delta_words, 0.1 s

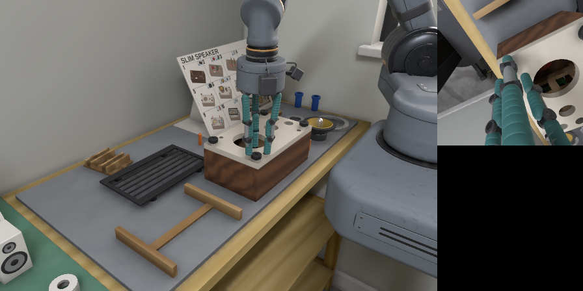R 87 372 706, 0 100 -1, -92 1 40, 33. Base. Camera 524, 0 47 89, 100 0 0

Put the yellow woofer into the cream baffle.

R right 13 up 16 away 22 cw 13
